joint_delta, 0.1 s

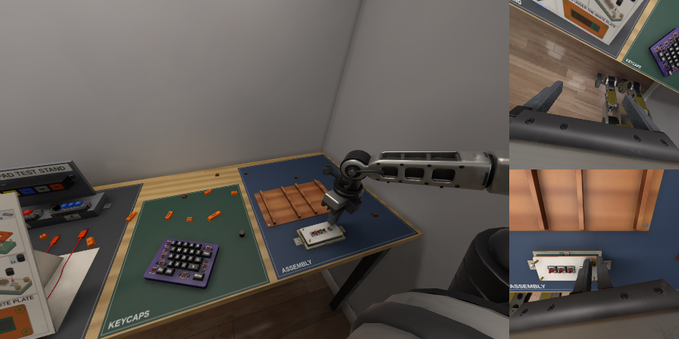R joints 76 94 -97 117 -99 71 23, 302 -429 859, 0 0 -100, 1 -100 0, 11. L joints 1 115 16 129 -61 86 -139, 297 314 1081, 0 0 -100, 0 -100 0, 110. Torso joints 414. Base. Head -29 36. Camera 117 -42 1303, 71 -39 -58, -48 -88 0

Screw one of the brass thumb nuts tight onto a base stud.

R486501513500501497794496 B500500500 E500500
